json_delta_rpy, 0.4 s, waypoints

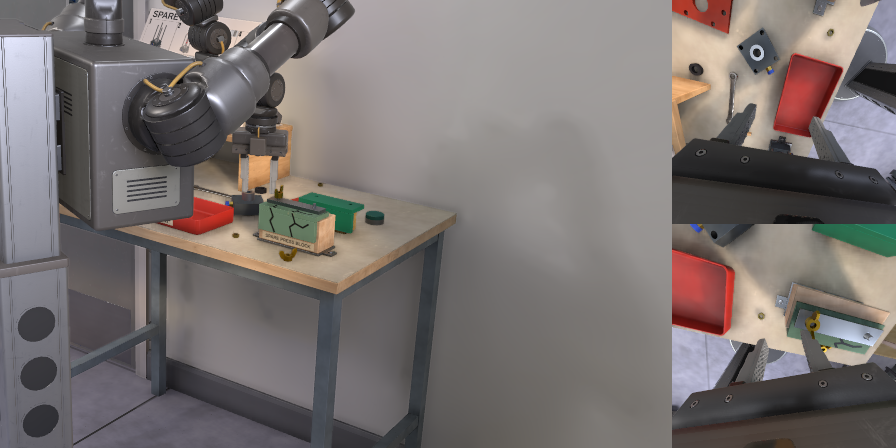R 418 79 121, 0 -1 -100, 78 -63 1, 46. L 405 282 198, 0 0 -100, -92 -39 0, 75. Base. Camera -547 -1455 649, 58 75 -32, 80 -59 7

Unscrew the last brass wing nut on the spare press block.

{"right": {"position": {"x": 33.0, "y": -7.8, "z": 0.2}, "rotation": {"roll": -0.1, "pitch": 0.2, "yaw": -0.2}}, "left": {"position": {"x": 0.0, "y": -0.6, "z": 0.2}, "rotation": {"roll": 0.1, "pitch": 0.0, "yaw": 0.0}}, "base": {"forward": -0.1, "left": 0.0, "turn_left": 0.0}}
